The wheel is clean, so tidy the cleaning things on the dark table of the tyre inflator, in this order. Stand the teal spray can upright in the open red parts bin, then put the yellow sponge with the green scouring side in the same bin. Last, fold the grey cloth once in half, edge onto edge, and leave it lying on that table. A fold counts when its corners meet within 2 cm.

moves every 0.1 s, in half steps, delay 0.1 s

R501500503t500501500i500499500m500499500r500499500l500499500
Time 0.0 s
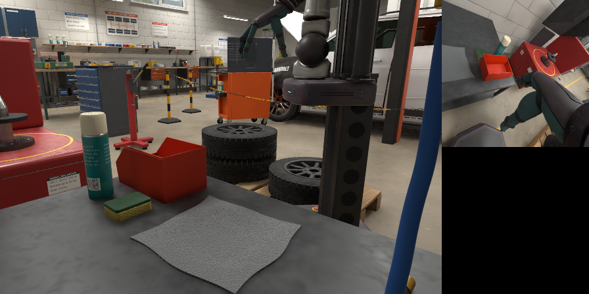C515 R529490482500600500400500498096t515488623i521606624m504606625r487607622l472604602e591398557

R494502501t500505501i500495501m500495500r500495500l500497502
R485504497t500504501i500493501
R465508491500498500500t500505501m500495500r500495500
R444514483t500504501i500499500m500499500r500497500l500497502
R417520476500496500500t500515502i500494501m500497500
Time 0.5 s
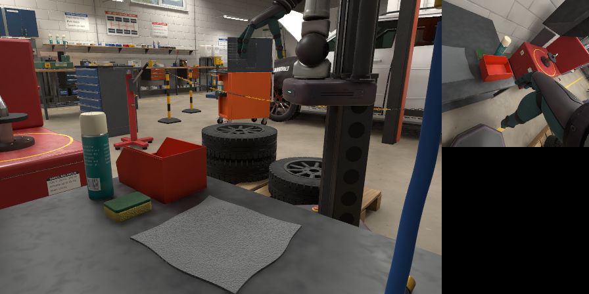C515 R525491481500600500400500498090t515494624i521598625m504601625r488600622l472601604e588398554

R395526469500496500500t500502500i500499500m500499500r500499500
R379532465500494500500t500511501i500493501m500496500
R371534462499494502500t500494499i500503499m500499500
R366534461499494502500
R366534461499494502500
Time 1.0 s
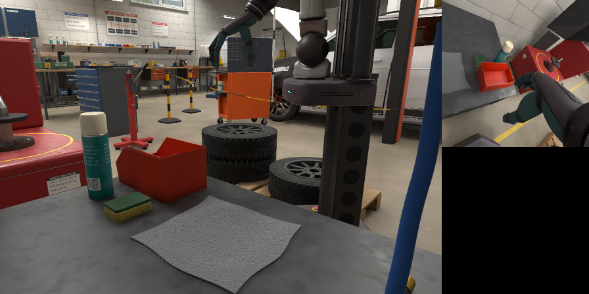C515 R502497473501600501400501494084t515499625i521597625m504598625r488599622l472599605e573398539

R366534461
R368536460499494502500
R368536460499494502500
R368534460499494502500e401550443
R368534460499494502500e403556447
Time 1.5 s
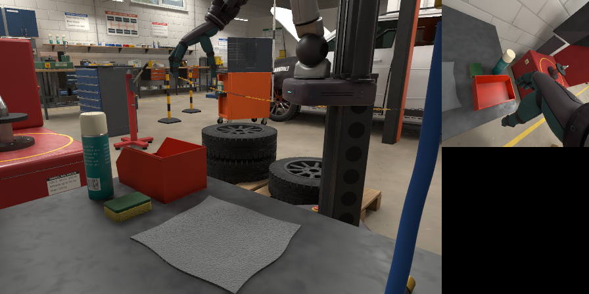C515 R475505465501600501401501490087t515496625i521598625m504598625r488599622l472599605e552406527

R368534460499494502500e402564452
R366534458499494502500e400572458
R366532458499494502500
R369532458
R369532458497494501500
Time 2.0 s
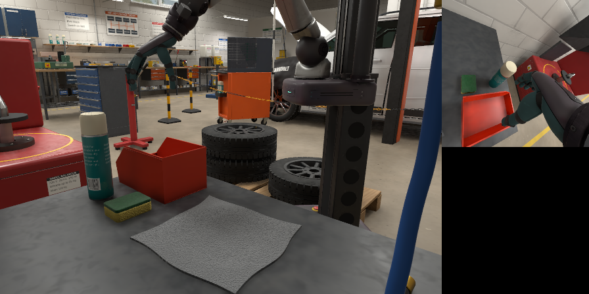C515 R448512456501600501401501486087t515496625i521598625m504598625r488599622l472599605e532420518

R370534459
R370532459499494502500e410624465
R378530462e422632461
R392526467499496502500e438632462
R416520474499496502500e453620470
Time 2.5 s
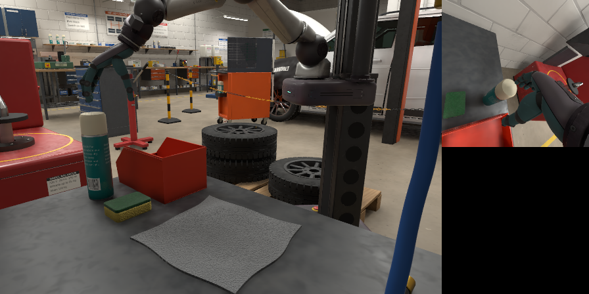C515 R422519448501600501402501483087t515496625i521598625m504598625r488599622l472599605e514444512

R442514482
R465508491
R482504497
hold
hold
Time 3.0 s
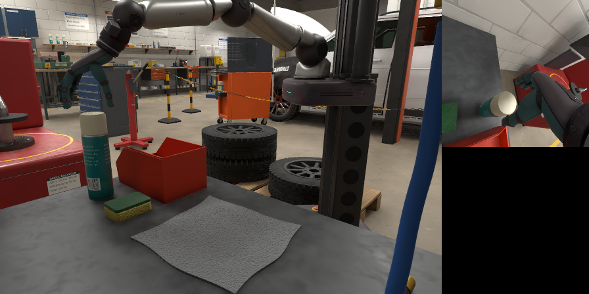C515 R414521446500600501402501481087t515496625i521598625m504598625r488599622l472599605e510457508

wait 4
R503496502
R505494503
hold
hold
hold
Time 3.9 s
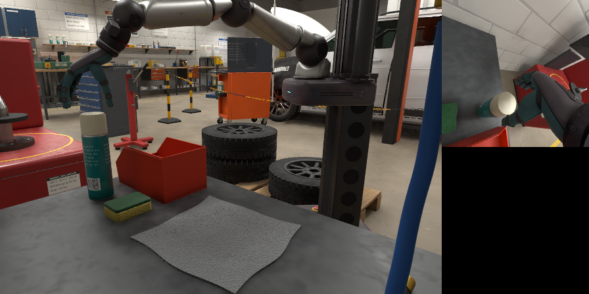C515 R414521446500600500402500481087t515496625i521598625m504598625r488599622l472599605e510457509

R503500502
R503506502
R503516502
R505534503
R508550503
R508562503
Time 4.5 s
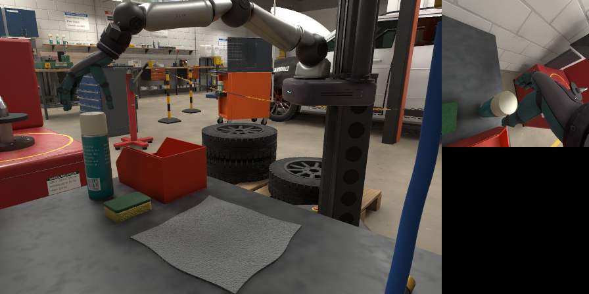C515 R414524446500600501402500481087t515496625i521598625m504598625r488599622l472599605e510457509

R509564501
R508554503
R506540502
hold
R503510502
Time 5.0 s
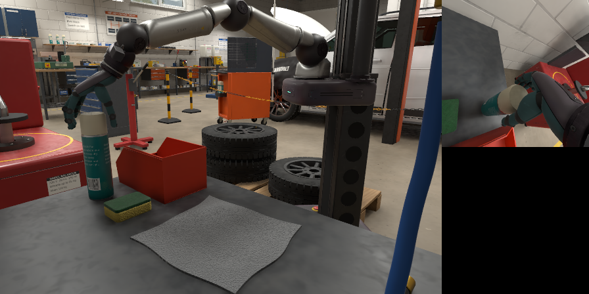C515 R415535446500600500402500481087t515496625i521598625m504598625r488599622l472599605e509460508

hold
Rt500505500i500492500m500494500r500494500l501497501
Rt500511500i500486500m500488500r500488500l501492503
Ri500487500m500488500r500488500
Rt500510499i500487500m500488500r500488500l500488503
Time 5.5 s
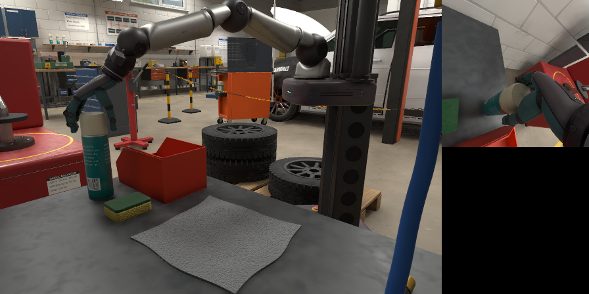C515 R415536446500600500402500481070t515504625i521588625m504590625r488591622l473594607e509461508

Rt500510500i500494500m500488500r500488500l500490502
Rt500505500i500499500m500495500r500494500
Rt500501500i500499500m500501500r500495500l500494500
Rt501515499i500492500m500497499
Rt502529495i499484498m500492498
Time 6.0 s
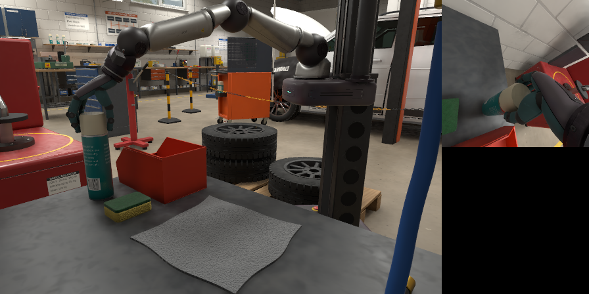C515 R415536446500600500402500481060t515508624i521583625m504582626r488578622l473580610e509461508

Rt503539492i499479497m500489498
Rt503537492
Rt503537491i500476496m501487497r500497500l500497500
hold
hold
hold
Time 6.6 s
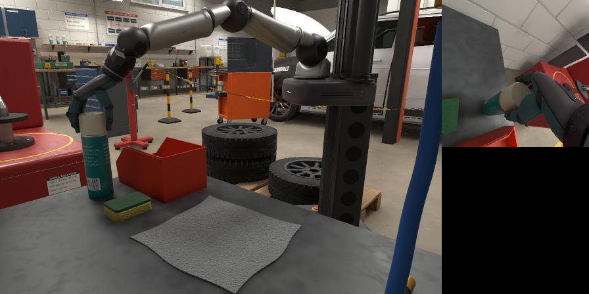C515 R415536446500600500402500481056t515511624i522583625m504582625r488574622l472576609e509461508

hold
R503486502
R505472503
R505446506
R506416509
R509386511
R513366514e519438518
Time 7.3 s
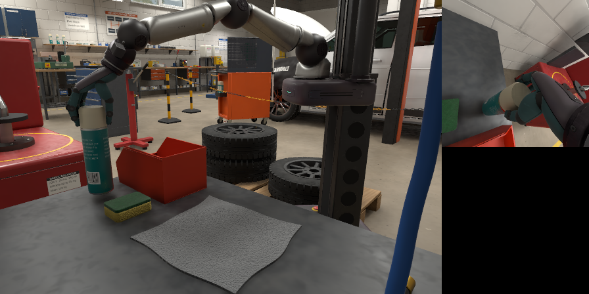C515 R416528447500600500402500481056t515511624i522583625m504582625r488574622l472576609e510454511

R515354517e522436518
R518352522e525434520
R533364537e533416537
R549382556e543398557
R569420579e557382576
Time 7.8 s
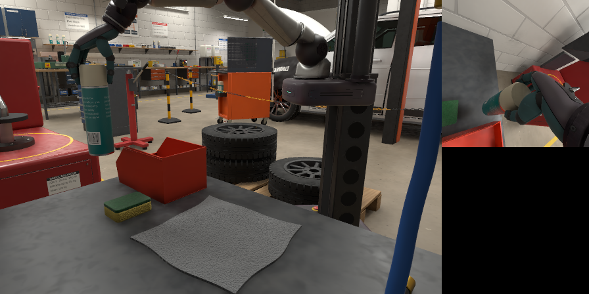C515 R420501451500600500402500481056t515511624i522583625m504582625r488574622l472576609e516438517

R583456598e569382587
R595488609e577390585
R595504612e581404580
R589510603e575422567
R578510591e567440554
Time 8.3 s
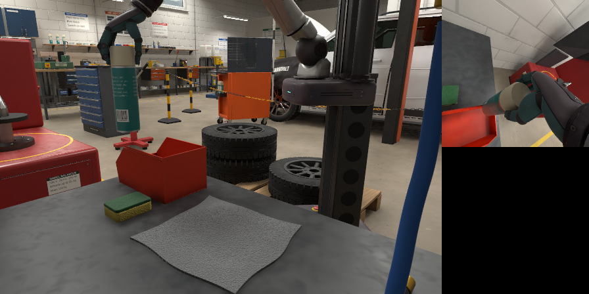C515 R436495470500600500402500481056t515511624i522583625m504582625r488574622l472576609e531416533

R560508568e552460538
R542504548e533474526
Re517486514
R513498514
hold
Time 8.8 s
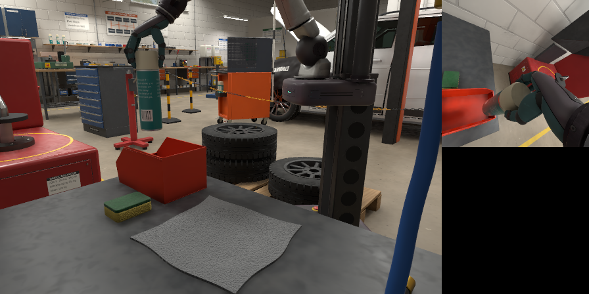C515 R445497481500600500402500481056t515511624i522583625m504582625r488574622l472576609e538410539

hold
hold
R502506501
R502518501
R502542501
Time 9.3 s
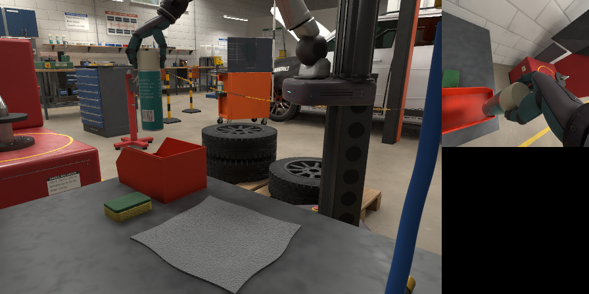C515 R446498481500600500402500481056t515511624i522583625m504582625r488574622l472576609e538411538

R502564501
R503590502e473524472
R503610502e468530461
R503616502e466534454
R503612502e466536450
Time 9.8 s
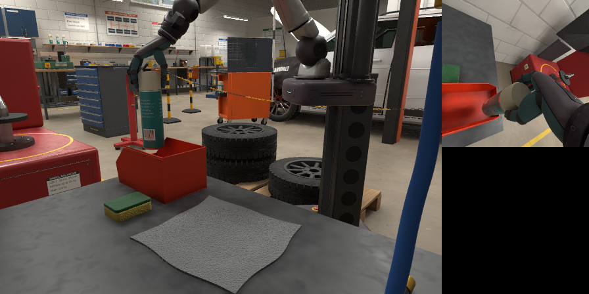C515 R446516481500600501402501481056t515511624i522583625m504582625r488574622l472576609e532415533

R503592502e473532455
R503572502e478528461
R503552502t504537491i498475496e486522468
R502540504e488520475
R502530504e490516479
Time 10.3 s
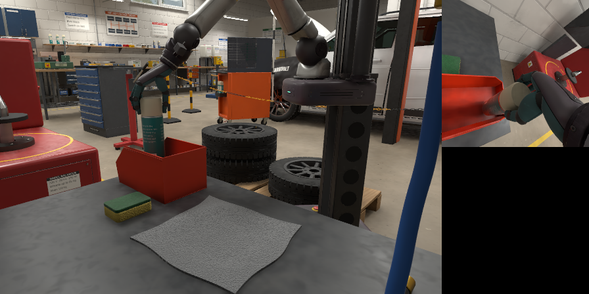C515 R446532482500600500402500481056t516511624i521583626m504582625r488574622l472576609e528420525

R502526501t502528494i499481497m501490498
R502516501t500510500i500494500m500497500
Rt500499500i500501500m500501500r500501500l500501500
Rt500497500i500503500m500503500r500504500l500504500
Rt500496500i500505500m500505500r500506500l500506500
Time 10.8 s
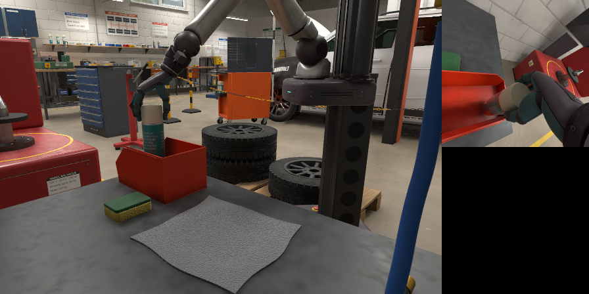C515 R446535481500600500402500481060t516509625i521585626m504583626r488575622l472577609e527422523

Rt500485499i500516500m500516500r500520500l500517498
Rt500487499i500511500m500511500r500518500
Rt499493499i500504499
Rt499500500l500504498
hold
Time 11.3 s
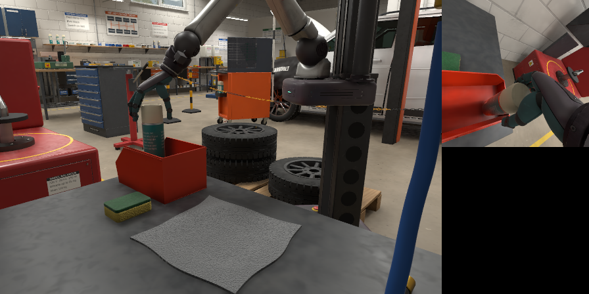C515 R446535481500600500402500481084t515496624i522595625m504596626r488595622l472594607e527422523

Rt500502501
hold
Rt500501500
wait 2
R502488501
R502476501
R501450503
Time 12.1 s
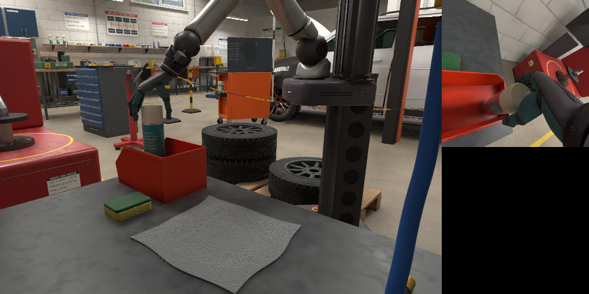C515 R446534481500600501402500481082t515498624i522595625m504596626r488595622l473593608e527422524

R500428500t500494500i499506500m500505500r500506500l499507497
R499408484499502502500t500493500m500507500r500508500l500507497
R496402461496506502500i500505500l499507496e523478513
R492426424495514504500i500502500l500504498
R488460394495520504500
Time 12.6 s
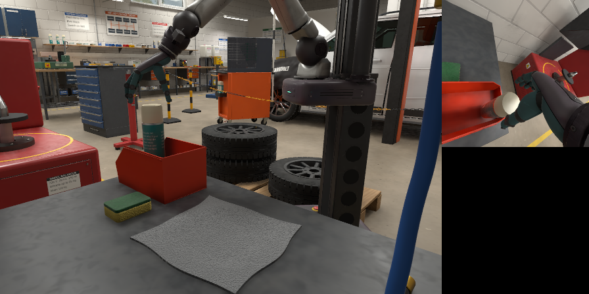C515 R445518476499600499401499484096t515491624i521602625m504602626r488603622l472599605e531417528

R487492372494524505500
R482508364494526505500
R483518362493528507500e487572392
R482526364493526507500e487584389
R486538366493526507500
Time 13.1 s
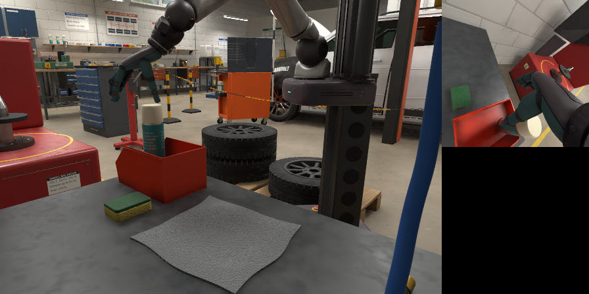C515 R441519452496600496400496500096t515491624i521602625m504603626r488603622l472602604e529425514

R484546368493524507500
R485556373494524505500
R485562380494522505500
R489568403494518505500
R493570429497514505500
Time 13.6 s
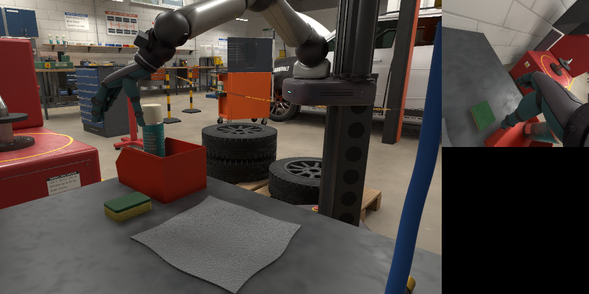C515 R437531424491599493402493518096t515491624i521602625m504603626r488603622l472602604e525454490

R498560460
R501546481498506503500
R501526496
R500512500
hold
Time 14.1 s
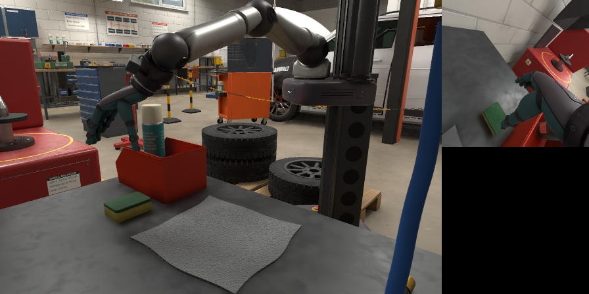C515 R437540419489599492403491523096t515491624i521602625m504603626r488603622l472602604e525466485

hold
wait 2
R503502502
R503512502e503518495
R503530502e503534495
R503548502e502550497
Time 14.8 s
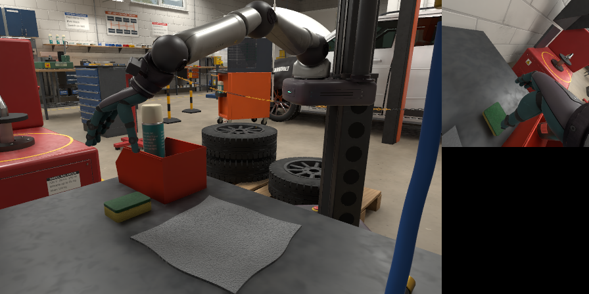C515 R437542419489599492403491523096t515491624i521602625m504603626r488603622l472602604e525468485

R502554501e500558500
R501554503e501560498
R501552503e501560498
R503550502e501558498
R503552502e500558500
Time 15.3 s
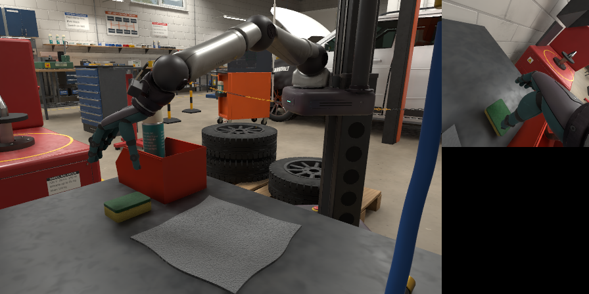C515 R436553419489599492403491523096t515491624i521602625m504603626r488603622l472602604e525479485

R502550501e500558500
R501546503e500554500
R501544503e500554500
R502540501e500552500
R503528502e502542501
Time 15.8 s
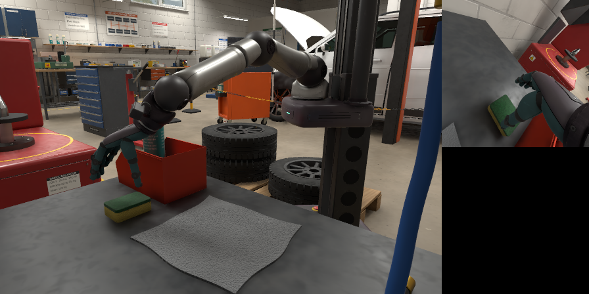C515 R436563419489599492403491523096t515491624i521602625m504603626r488603622l472602604e525489485

Re500526500
hold
hold
hold
R502508501
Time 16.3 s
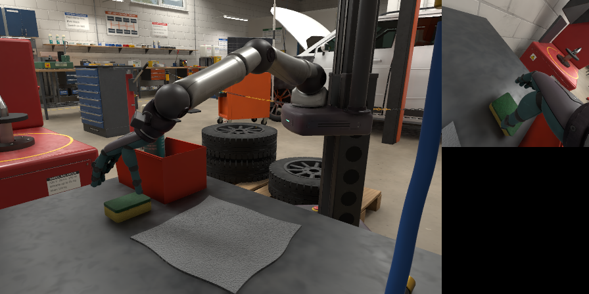C515 R437566419489599492403491523096t515491624i521602625m504603626r488603622l472602604e525492485

R502516501
R502532501
R500546500
R501556498
R501558498
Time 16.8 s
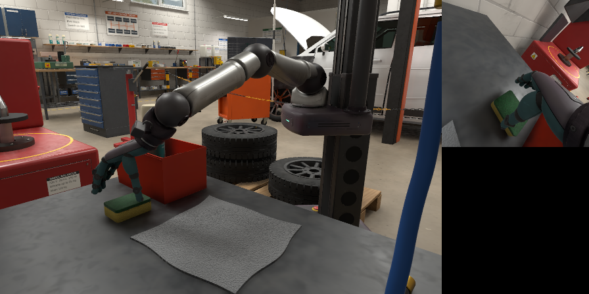C515 R436572419489599492403491523096t515491624i521602625m504603626r488603622l472602604e524497484

R503548499
R502536501
hold
hold
hold
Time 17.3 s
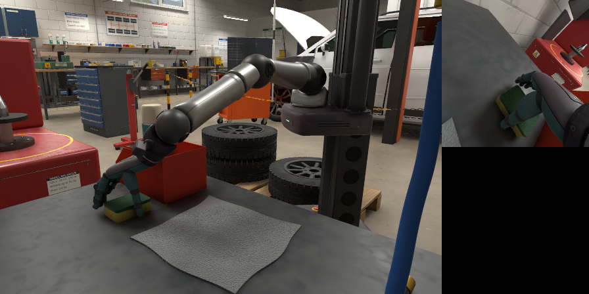C515 R436579418489599492403491523096t515491624i521602625m504603626r488603622l472602604e524503484

Rt500506500i500494500m500495499r500495500l500496502
Rt500512500i500487500m500489499r500489500l500491504
Rt500512500i500488500m500488500r500489500l500491504
Rt500511500i500489500m500487501r500489500l500493503
R502498501t500512500i500488500m500488500r500489500l500486502
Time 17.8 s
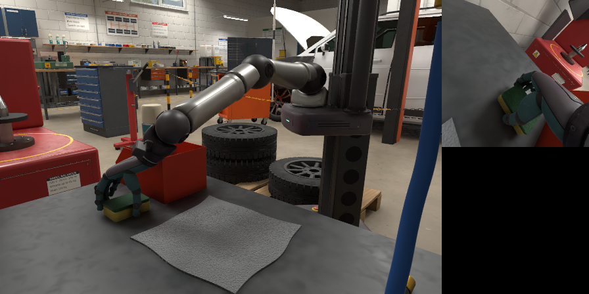C515 R436580418489599492403491523070t515504624i521589625m504589625r488591622l472592608e524503484

Rt500513500i500488500m500488500r500489500l500485501
Rt500512500i500488500m500488500r500488500l500488500
Rt500502500i500499500m500499500r500495500l500499500
Rt501507499i500497499m500499499r500496500l501500500
Rt501513499i500495499m500498499r500498500l500499500
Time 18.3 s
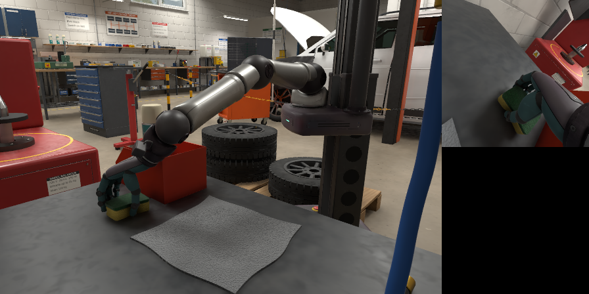C515 R436580418489599492403491523057t515509624i521582625m504581626r488577622l472579609e524503484

Rt501514499i500492499
Rt500512499m500495500r500498500l500498500
Rt500511499i500493500m500495500r500496500l500498500
Rt500511499i500493500m500495499l500497500
Ri500493500m500495499r500496500
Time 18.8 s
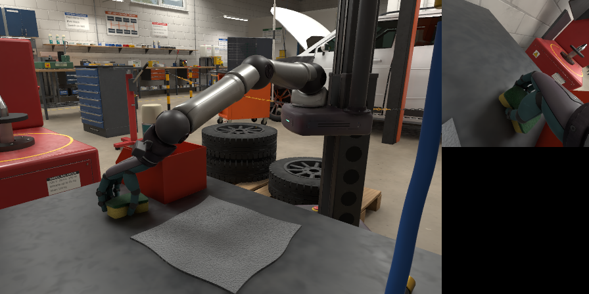C515 R436580418489599492403491523045t515517624i521577625m504577625r487574622l472575609e524503484

Rt501511499i500493499m500495499r500496499l500497500
Ri500493499
Rt501511498m500495499r500496500l500498500
R503488502i499493499r500496500l500498500
R503474502t500510498
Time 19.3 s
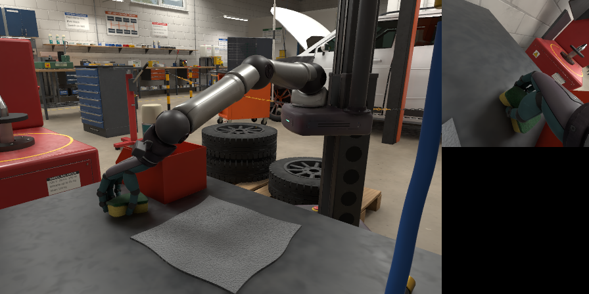C515 R436580418489599492403491523039t516520624i521574625m504574625r487571622l472572609e524503484

R502450501t500510499m500496500l500498500
R501424503i500494499r500497500
R501396503t500509499e507440507
R502374504t500507499m500496499r500496499l500499500e509430508
R502362504t500505500i500496500l501498500e512430511
